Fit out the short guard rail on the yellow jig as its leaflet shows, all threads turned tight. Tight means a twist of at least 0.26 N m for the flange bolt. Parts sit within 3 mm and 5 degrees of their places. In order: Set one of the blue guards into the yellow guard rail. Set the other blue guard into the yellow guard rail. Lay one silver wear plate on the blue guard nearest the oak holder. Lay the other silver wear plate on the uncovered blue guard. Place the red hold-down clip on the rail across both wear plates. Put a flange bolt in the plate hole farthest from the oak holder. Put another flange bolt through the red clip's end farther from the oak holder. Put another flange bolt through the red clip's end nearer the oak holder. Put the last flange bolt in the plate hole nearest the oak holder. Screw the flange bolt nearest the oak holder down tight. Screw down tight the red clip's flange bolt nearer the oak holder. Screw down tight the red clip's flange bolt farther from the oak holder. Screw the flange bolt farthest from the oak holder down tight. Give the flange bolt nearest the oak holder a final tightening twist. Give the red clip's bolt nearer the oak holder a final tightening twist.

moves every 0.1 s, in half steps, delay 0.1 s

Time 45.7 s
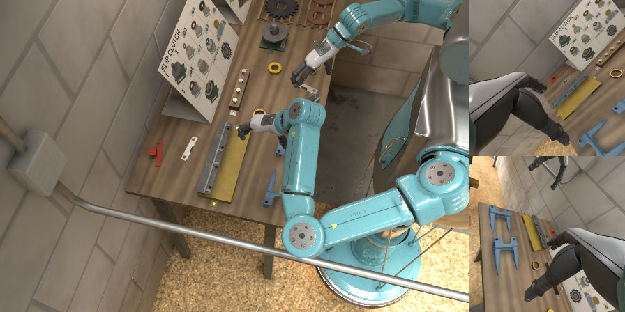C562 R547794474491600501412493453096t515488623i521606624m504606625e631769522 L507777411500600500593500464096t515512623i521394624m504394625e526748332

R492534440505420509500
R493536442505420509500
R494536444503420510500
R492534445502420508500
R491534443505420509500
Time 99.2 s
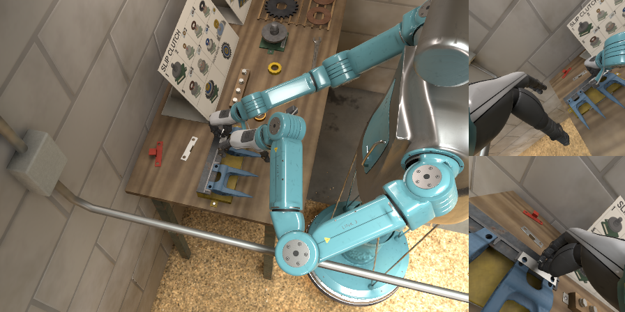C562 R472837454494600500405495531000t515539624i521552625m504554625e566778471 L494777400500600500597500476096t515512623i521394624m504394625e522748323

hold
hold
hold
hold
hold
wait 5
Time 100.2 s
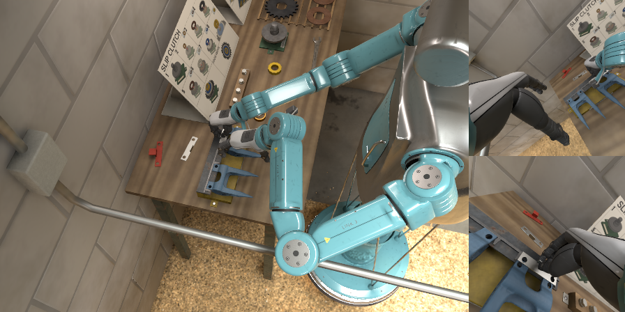C562 R472837454494600500405495531000t515539624i521552625m504554625e566778471 L494777400500600500597500476096t515512623i521394624m504394625e522748323

hold
Rt502510497m501496499
hold
hold
hold
hold
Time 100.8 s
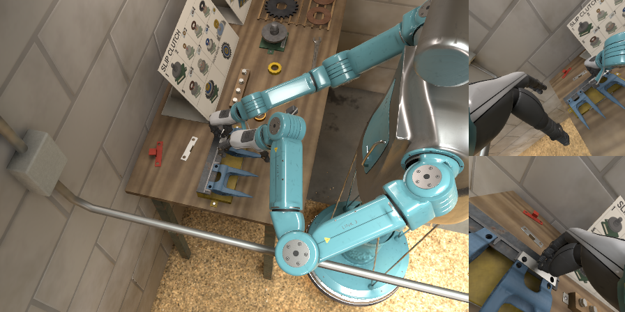C562 R472837454494600500405495531000t515539624i521552625m504553626e566778471 L494777400500600500597500476096t515512623i521394624m504394625e522748323

R500486500
R501470502
R502450510500496500500e502496530
R505440522500492500500e503496542
R510444546500486500500e512498560
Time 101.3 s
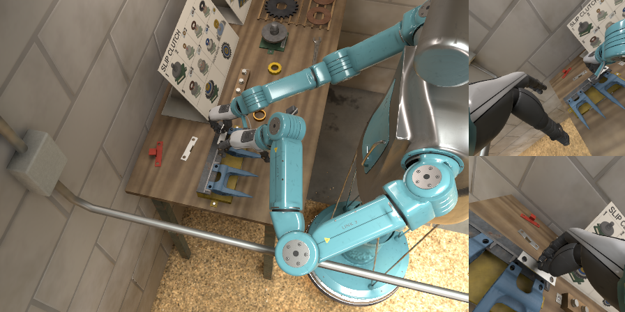C562 R472830455494600500404494529000t515539624i521552625m504553626e566778474 L494777400500600500597500476096t515512623i521394624m504394625e522748323

R514458565500480500500
R514468565500478500500
R512474554499482498500
R508482536499488498500
R505490522500492500500
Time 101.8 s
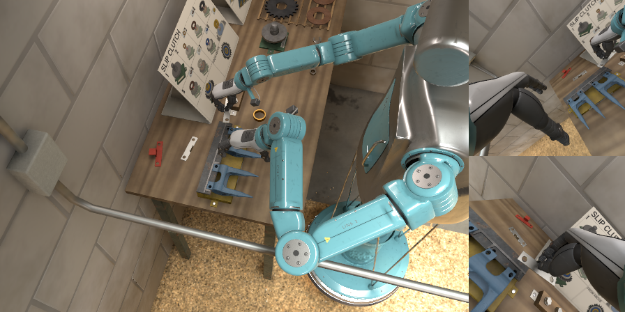C562 R476820470495600499401495513000t515539624i521552625m504553626e571777491 L494777400500600500597500476096t515512623i521394624m504394625e522748323

R502496510
hold
hold
B500499500
B500490500
B500476500
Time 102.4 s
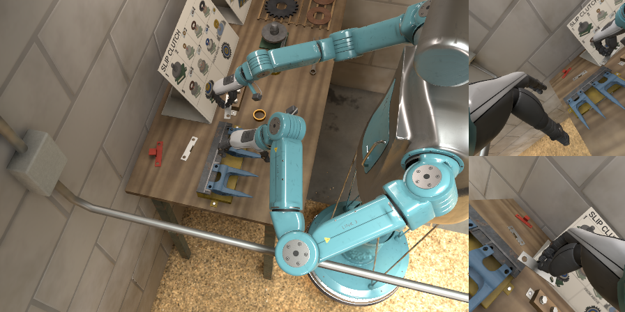C562 R477819472495600499401495510000t515539624i521552625m504553626e572777494 L494777400500600500597500476096t515512623i521394624m504394625e522748323

B500465500
B500464500
B500473500
B500489500
hold
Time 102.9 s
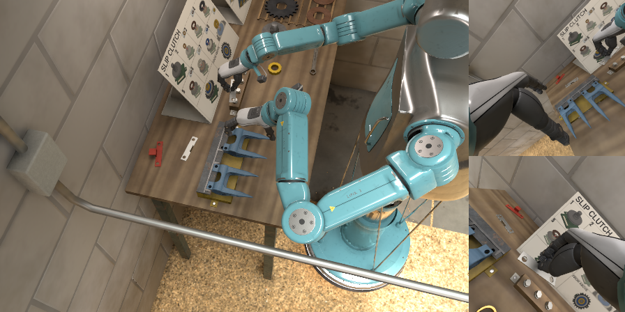C562 R481819489495600498401495510000t515539624i521552625m504553626e576777509 L498777417500600499597500476096t515512623i521394624m504394625e526748338

hold
hold
hold
hold
hold
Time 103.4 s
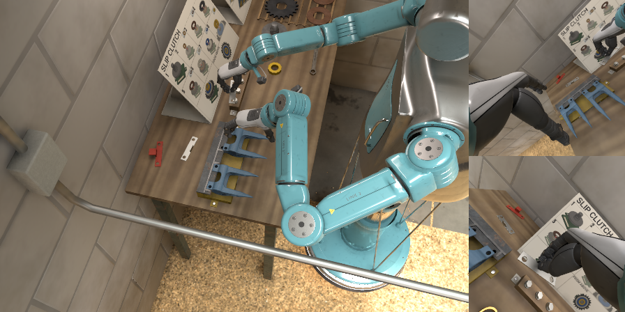C562 R481819487495600499401495510000t515539624i521552625m504553626e576777509 L498777415500600500597500476096t515512623i521394624m504394625e526748338

hold
hold
L501502502
L503514507
L504530516500502500500
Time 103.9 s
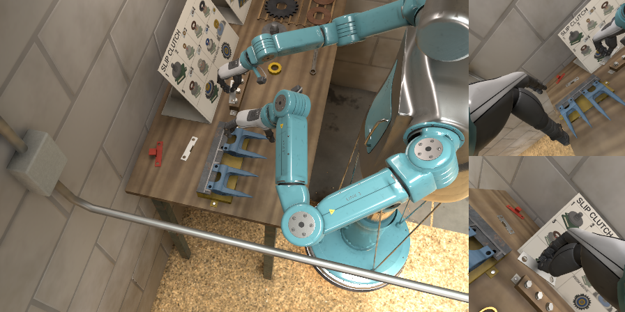C562 R480819487495600499401495510000t515539624i521552625m504553626e576777509 L498778415500600500597500476096t515512623i521394624m504394625e526748338

L507546527
L511562537500504500500
L515580546
L516594549500504500500
L516600554501506502500e513544540
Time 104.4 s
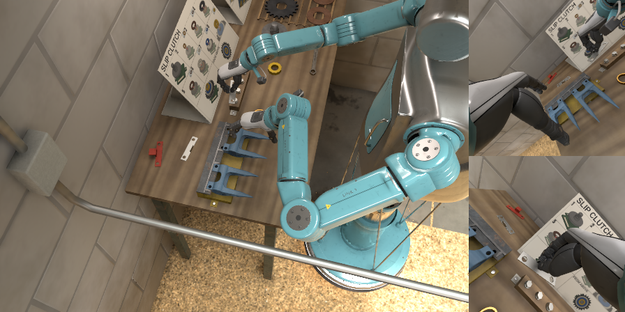C562 R480819487495600499401495510000t515539624i521552625m504553626e576777509 L501794425501600500596499473096t515512623i521394624m504394625e527756344

L517600556501506502500
L518600558500506500500
L517600556500506500500
L516598548503504501500
L514592539503504501500e523534538
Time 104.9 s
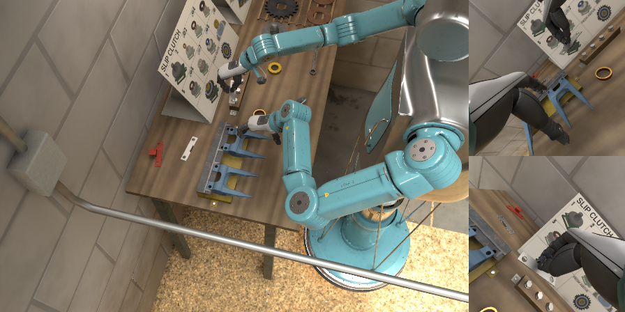C562 R480819487495600499401495510000t515539624i521552625m504553626e576777509 L505822439500600499595499468096t515512623i521394624m504394625e532769357

L508580525e519524529
L502566510e516520517
L501546502
L500528500
hold
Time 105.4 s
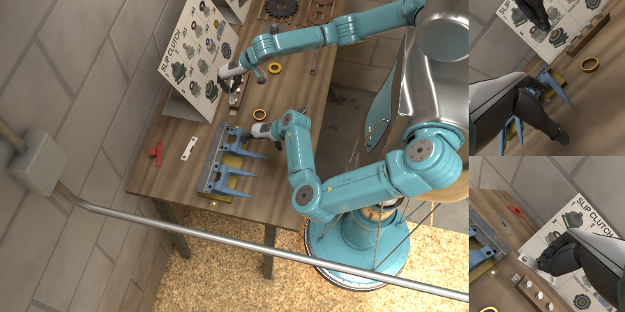C562 R480819487495600499401495510000t515539624i521552625m504553626e576777509 L507839444500600500594500467096t515512623i521394624m504394625e537776364

L500502500
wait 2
L498500501
L494500502
L489500505
L489500505
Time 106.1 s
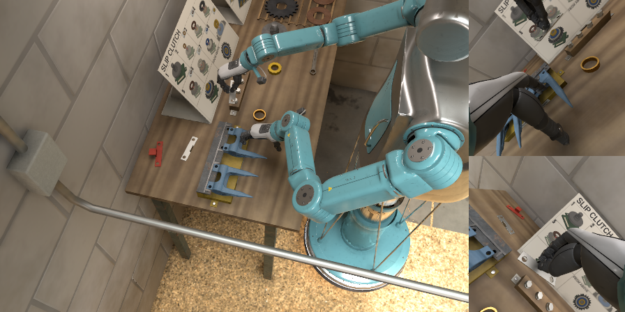C562 R480819487495600499401495510000t515539624i521552625m504553626e576777509 L506840444500600500594500467096t515512623i521394624m504394625e537776364

L489500505
L489500505
L490498506
L490500506
L489500505m500498500
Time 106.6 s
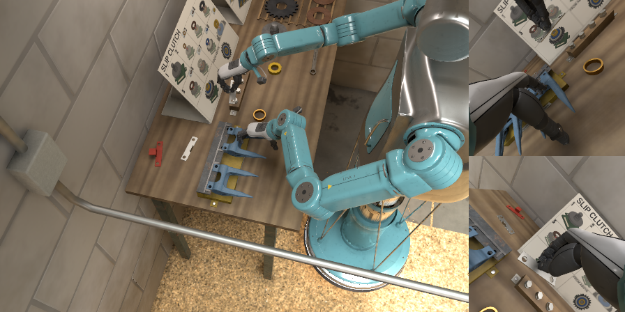C562 R481819487495600499401495510000t515539624i521552625m504553626e576777509 L503840446500600500594500467096t515512623i521395624m504396626e537776366

L489500505m500497500
L489500505
L491500504m500496499
Lm500495499
L496500502
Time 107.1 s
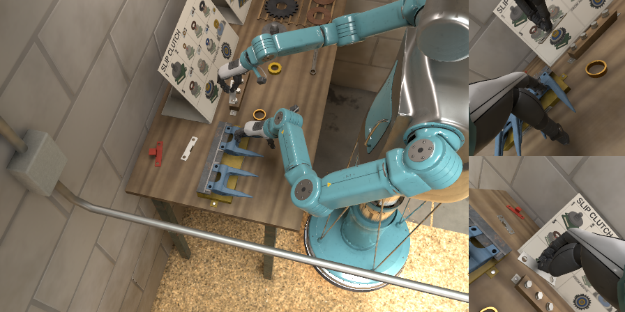C562 R481819487495600499401495510000t515539624i521552625m504553626e576777509 L501840447500600500594500467096t515512623i520397625m504397626e537775368

Rm500496498 L500502500i501497499m500494499
Lm500492498
Li501497499
Li501495498m500492498
hold
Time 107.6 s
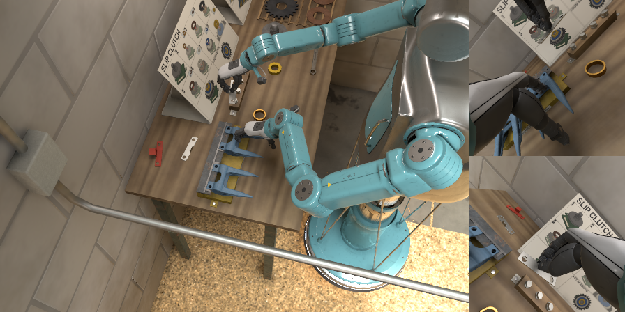C562 R481819487495600499401495510000t515539624i521552625m504553625e576777509 L502840447500600500594500467096t515512623i521394624m504394625e537775368

hold
Li500499500m499495499
L496498500500496500500
L493498505500490500500
L492500508500486500500
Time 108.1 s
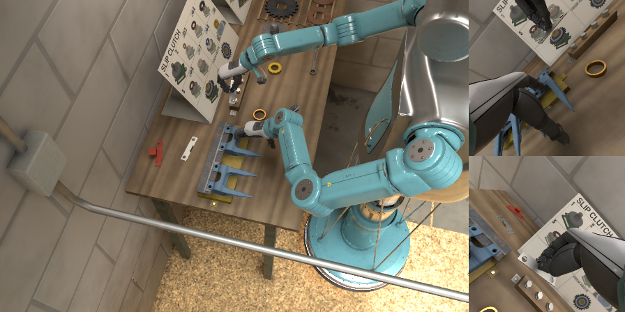C562 R481819487495600499401495510000t515539624i521552625m504553625e576777509 L501840447500600500595500468096t515512623i521394624m505394625e537775368

L493500509498486501500
L492500508498488501500
L491500504501492502500m499493499
L492500501i500497499m499492499
L492500501500498500500i501495498
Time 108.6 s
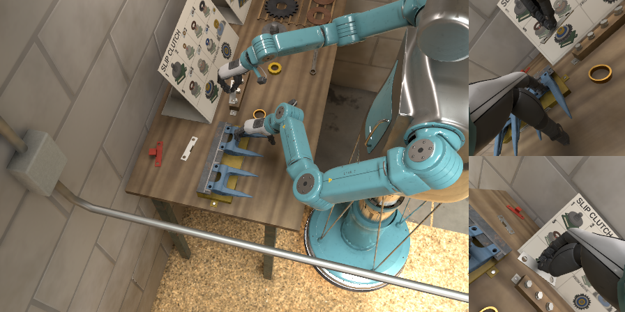C562 R481819487495600499401495510000t515539624i521552625m504553625e576777509 L501840449500600500597500477096t515512623i521398625m504396626e538776372

Lm499491499
Li501494498m499490498
Li501493498
Li501493497m499489498
Li501492497
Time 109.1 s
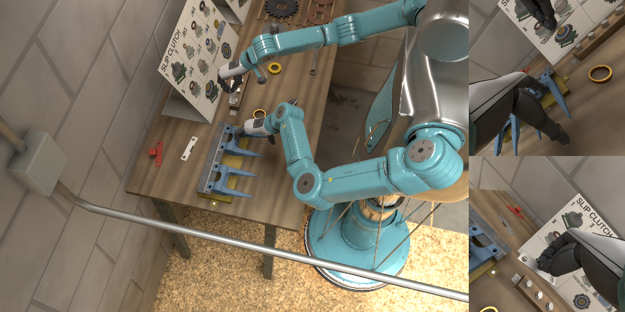C562 R481819487495600499401495510000t515539624i521552625m504553625e576777509 L501840449500600500598500478096t515512623i520397625m504396626e538776373

L495500498i502492496m499489497
L501500497i502491496m499489497
L507494495i502491496m499489497
L511486495
L511474495i500496499m499493498
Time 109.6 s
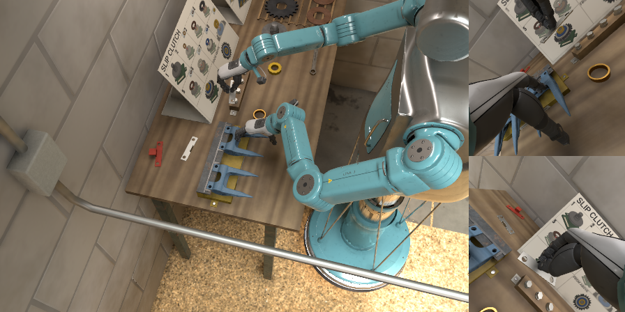C562 R480819487495600499401495510000t515539624i521552625m504553625e576777509 L503839449500600500598500478096t515512623i522393624m504389624e538777372

L507468497i499500500m500501500
L502456499i499502501m501507502
L501438497500502500500m501508502e478478490
L503418492500506500500i500502501m501506501e472468479
L508400484500512500500
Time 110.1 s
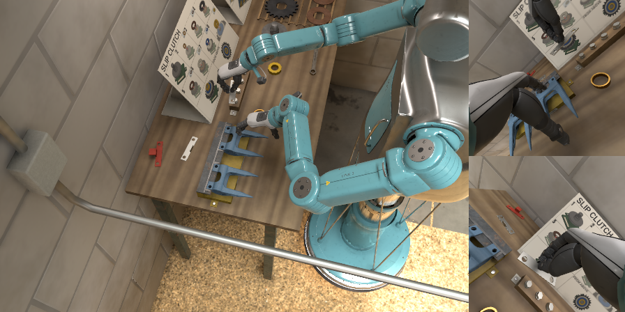C562 R480819487495600499401495510000t515539624i521552625m504553625e576777509 L504827448500600501597500477096t515512623i521394624m504392625e535774369

L513388479499516498500
L512386478497518499500
L511384476498518501500e469450472
L511384476500518500500e469444472
L511384476499520498500
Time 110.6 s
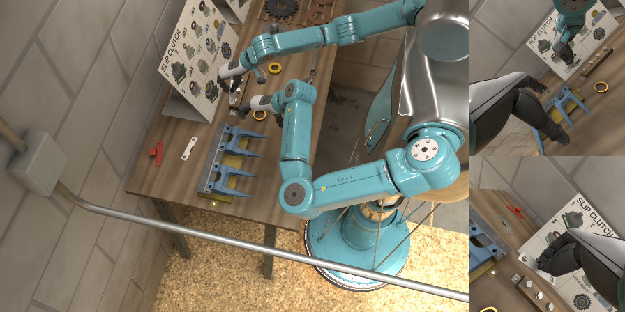C562 R480819487495600499401495510000t515539624i521552625m504553625e576777509 L507796442499600500593501462096t515512623i521394624m504393625e528763361

L511384476499520498500
L512384478499518498500
L512384478499518498500
L512386478499518498500e481434491
L512390478498516501500e480416484
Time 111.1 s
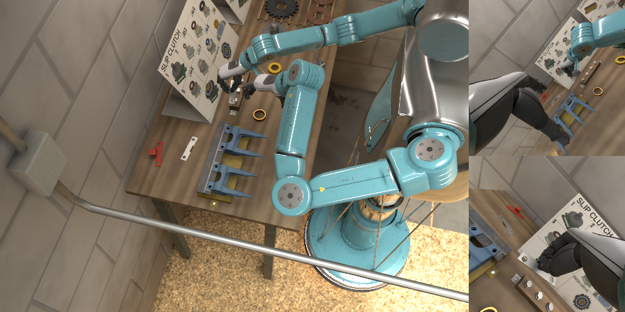C562 R480819487495600499401495510000t515539624i521552625m504553625e576777509 L510765435500600500584500446096t515512623i521394624m504393625e521748356

L510402478500514500500e486412478
L508420484499512498500e493422477
L504440490499510498500e497444488
L503462492500506500500
R498502494 L502480495
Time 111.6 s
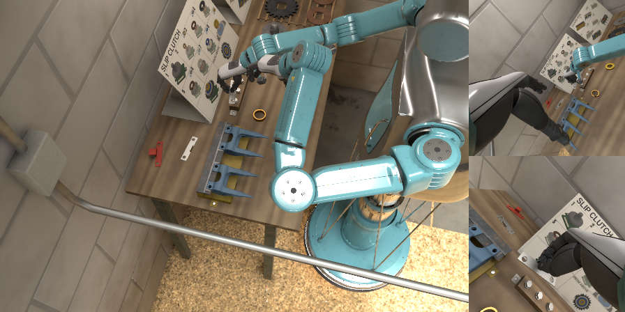C562 R480819487495600499401495510000t515539624i521552625m504553625e576777509 L513743431500600500577500437096t515512623i521394624m504393625e518728351

R494504481500504500500 L501492497500502500500
R491508463502506499500 L500498500
R486512445502508499500
R481516428502512499500
R478520412502514499500
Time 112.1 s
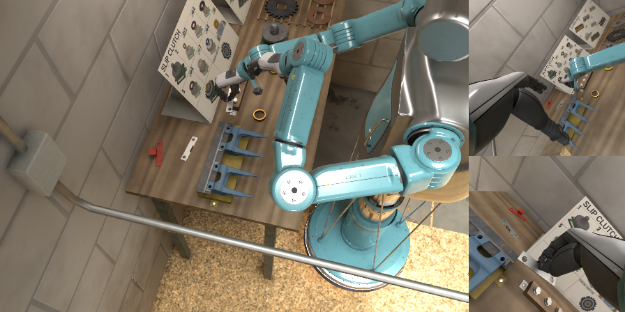C562 R478821478495600500401495515000t515539624i521552625m504553625e573777502 L513741430500600500577500436096t515512623i521394624m504393625e518727351

R477524403502516499500e461480417
R477524403502516499500e455462424
R481530423502512499500e459456433
R487540453500508500500e474466448
R494540481e485480465
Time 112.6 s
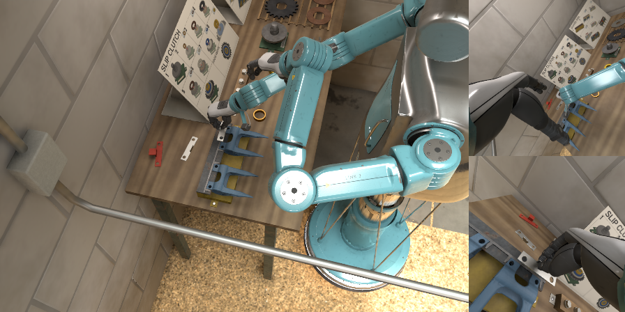C562 R472829455496600502404496528000t515539624i521552625m504553625e562770482 L513741430500600500577500436096t515512623i521394624m504393625e518727351

R500530494e494490481
R502518499e494496492
R500508500e499498498
hold
hold
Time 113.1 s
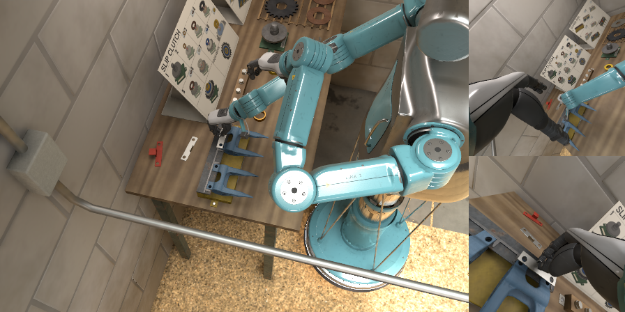C562 R471835453496600502404496529000t515539624i521552625m504553625e560767476 L513741430500600500577500436096t515512623i521394624m504393625e518727351

hold
R501500502
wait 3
R503508501501500497500i499495498m500495497
R505514502500500496500
R503512501
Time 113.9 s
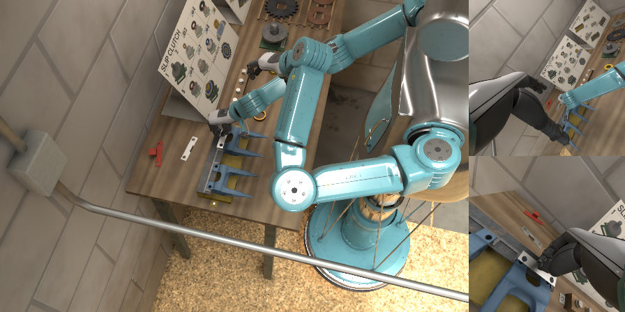C562 R472836454498600502404497529000t515539624i521552625m504553625e560767476 L513741430500600500577500436096t515512623i521394624m504393625e518727351

R500508500499498498500e495492498
R500504500e494492500
Re498498501
hold
hold
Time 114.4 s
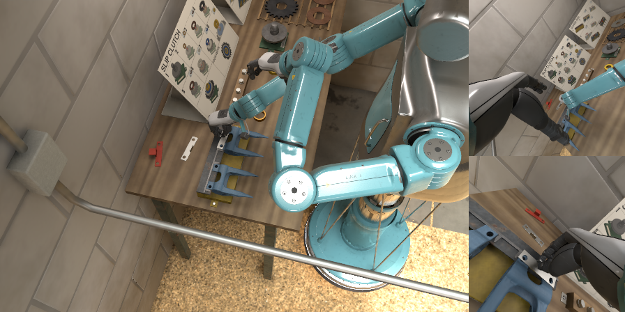C562 R472837454499600501404498528000t515539624i521553625m504552625e559766475 L513741430500600500577500436096t515512623i521394624m504393625e518727351

hold
R499496498500496500500
R500494500500492500500
R500500500500490500500e496498517
R500506500500492500500
Rt501510497m501497499
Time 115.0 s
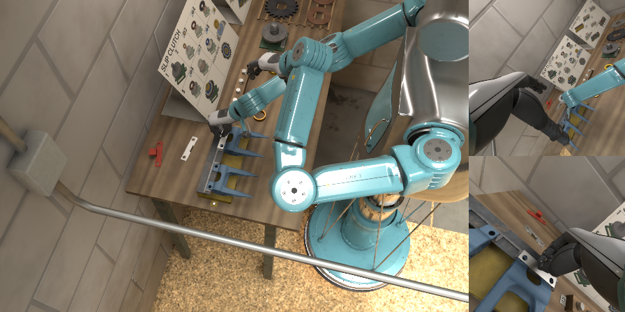C562 R472837454499600501403498523000t515539624i521553625m504552625e559766478 L513741430500600500577500436096t515512623i521394624m504393625e518727351

hold
hold
Rt500507497i500495498m500497498
Rt500502499i500498499m500499499
R500500500t500499500i500501500m500501500
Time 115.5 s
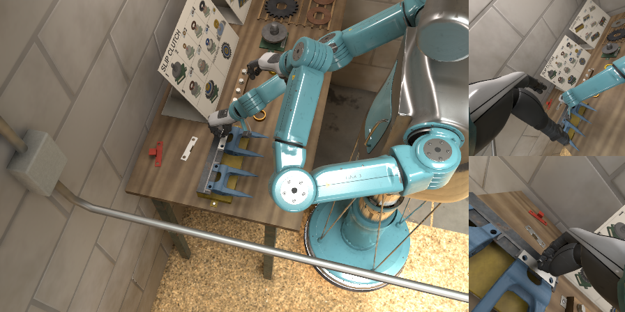C562 R472837454499600501402498522000t515539624i521553625m505553625e559766478 L513741430500600500577500436096t515512623i521394624m504393625e518727351

Rt500499500i500502500
Rt500498500i500502500m500502500
Rt500498500i500503500m500503500
Rt500494500i500506500m500506500
Rt500494500
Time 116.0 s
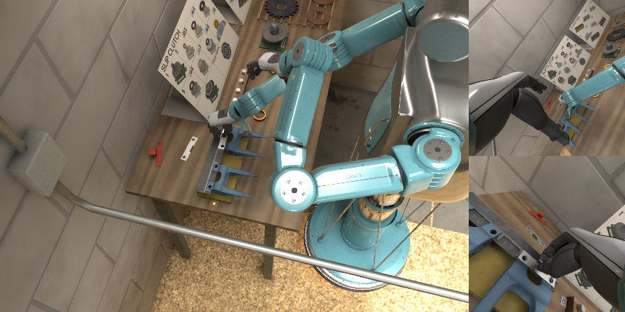C562 R472837454499600501402498522004t515537624i521556625m505556625e559766478 L513741430500600500577500436096t515512623i521394624m504393625e518727351

Rt500494500
Rt500497500m499502500
Rt500500501
R500498500t500501500e495492504
Re494490507
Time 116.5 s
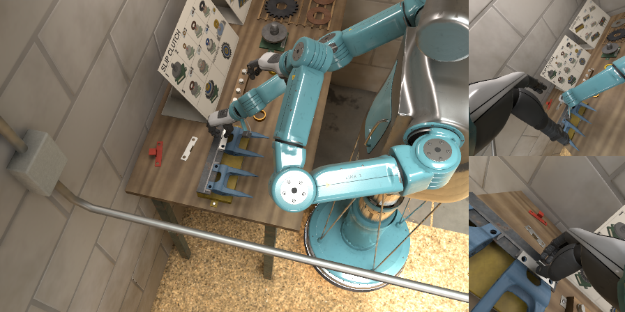C562 R472837454499600501402499522014t515531625i521560625m504561625e559766478 L513741430500600500577500436096t515512623i521394624m504393625e518727351

R500498500t500501500
R500498500t500501500
R500496500
R500492500
R500478500
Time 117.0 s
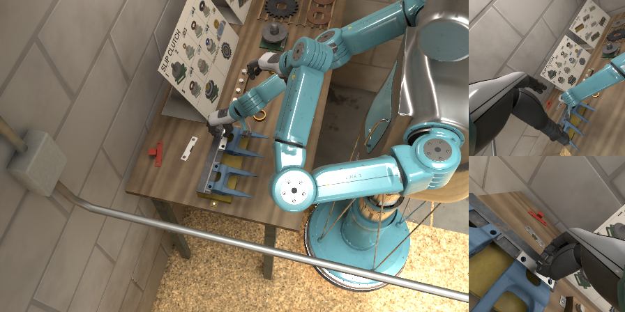C562 R472837454499600501402498522013t515532624i521560625m504561625e558765479 L513741430500600500577500436096t515512623i521394624m504393625e518727351

R502464504
R515456520499506498500e501496560
R535458542499514498500
R555472570500520500500
R572486589500526500500
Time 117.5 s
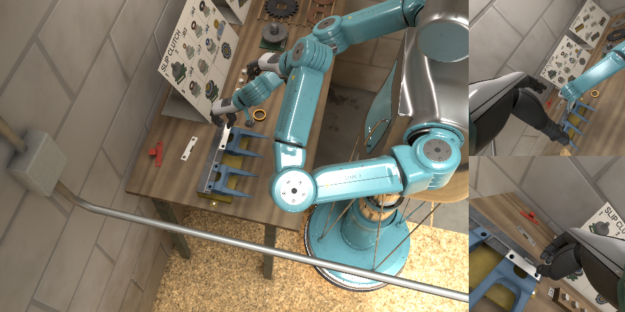C562 R477827460499600501404499528013t515533624i521560625m504561625e559765492 L513741430500600500577500436096t515512623i521394624m504393625e518727351

R580492599499530498500
R580492599499532498500e554510592
R579494599499532498500e557502584
R579494599499532498500e561500578
R581494600501530497500
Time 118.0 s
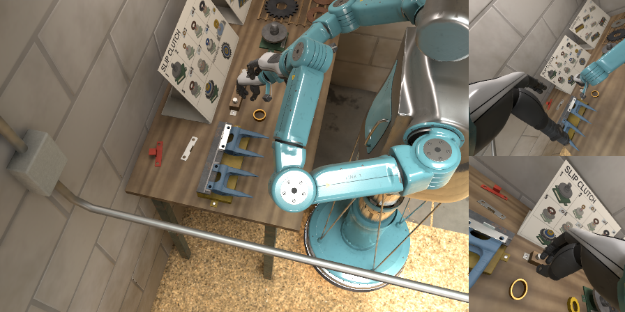C562 R498824485499600501416499554013t515533624i521560625m504561625e574769518 L513741430500600500577500436096t515512623i521394624m504393625e518727351

R581494600501530497500
R579494599499532498500
R579494599499532498500e571480561
R579494599500530500500e570472559
R579492599500530500500e573468554
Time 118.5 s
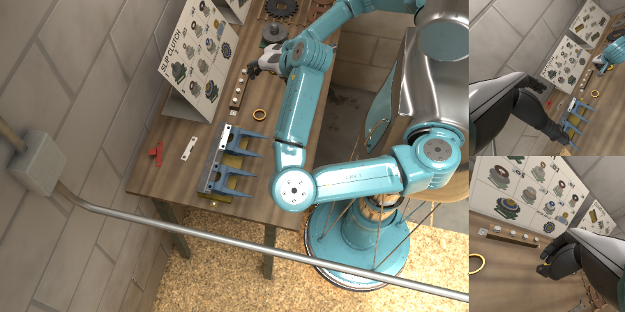C562 R520822512500600500434499575013t515533624i521560625m504561625e593767536 L513741430500600500577500436096t515512623i521394624m504393625e518727351

R580494597499530498500e572464548
R578492597499530498500
R576494594499530498500
R572494589502528499500
R560494577502524499500
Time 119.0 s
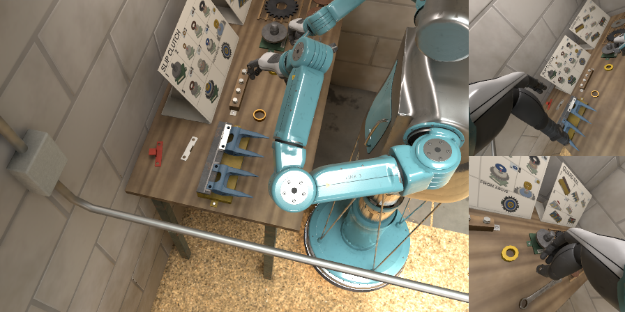C562 R542820538500600500458500591013t515533624i521560625m504561625e614756548 L513741430500600500577500436096t515512623i521394624m504393625e518727351

R547494560499520498500
R532496541499512498500
R519498525500506500500
R509498511500504500500
hold
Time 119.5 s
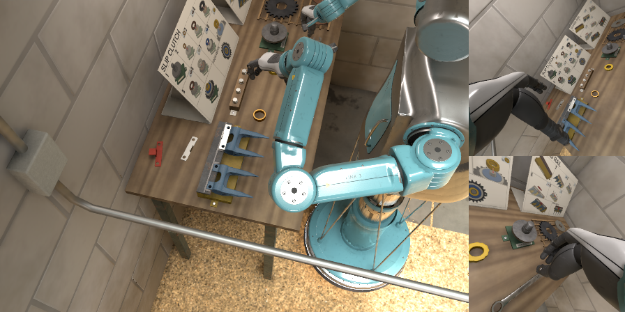C562 R552819550500600500470500595013t515533624i521560625m504561625e624747552 L513741430500600500577500436096t515512623i521394624m504393625e518727351

hold
hold
B500501502
B501503510
B503505520
B504508531
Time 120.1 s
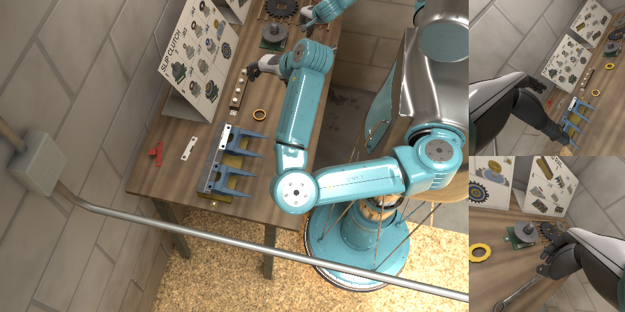C562 R549819548500600500468500595013t515533624i521560625m504561625e622747552 L512741428500600500578500438096t515512623i521394624m504393625e519727349

B505511541
B506513549
B507515557
B508518564
B508519569
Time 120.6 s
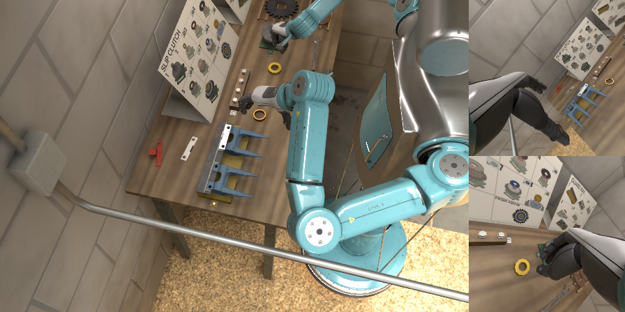C562 R522819528501600500451500587013t515533624i521560625m504561625e595747546 L508741403500600500588500453096t515512623i521394624m504393625e528727329

R500500498 B508520573
B509521576
B509521577
B509521577
B508520575
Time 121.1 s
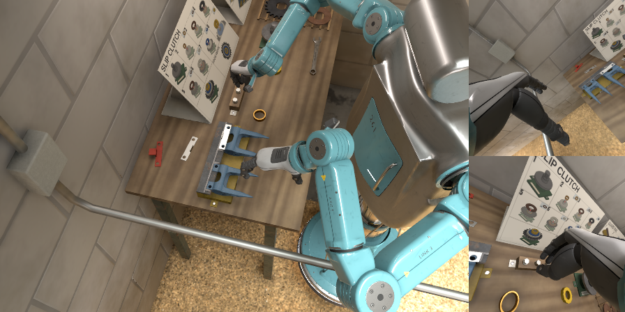C562 R488819485501600500428501570013t515533624i521560625m504561625e554747525 L510741362500600500598500480096t515512623i521394624m504393625e550727297

B508519572
B508518567
L500500502 B507517561
B506515554
B506512546
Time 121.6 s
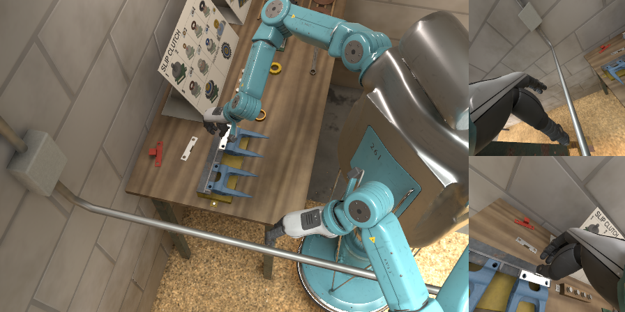C562 R469819441501600500413500549013t515533624i521560625m504561625e522747495 L523741327500600500600500507096t515512623i521394624m504393625e579727275

B505509537
B503507527
B502505516
B501502506
hold
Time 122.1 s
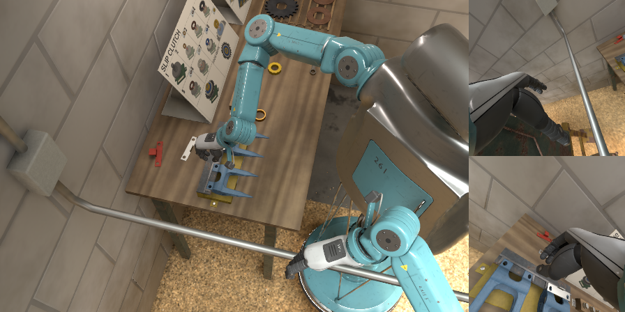C562 R465819421500600500408500539013t515533624i521560625m504561625e509747478 L531741314500600500598500517096t515512623i521394624m504393625e595727267

hold
hold
hold
hold
hold
